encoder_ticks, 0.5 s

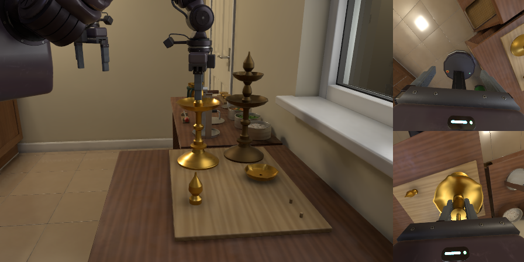R joints -34 126 31 112 -71 24 19, 440 -328 223, 0 0 -100, 89 46 0, 28. L joints 159 9 -135 122 -30 45 -161, 373 42 285, 0 0 -100, 0 -100 0, 110. Torso joints 733. Base. Camera -330 -824 409, 80 52 -31, 55 -84 1
1666,3486,2406,3325,1242,2323,2262,28,3861,2152,512,3434,1704,2560,219,110,733,0,0,2048

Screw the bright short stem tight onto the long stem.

1666,3486,2406,3326,1242,2320,3013,0,3861,2152,512,3434,1704,2561,219,110,732,0,0,2048
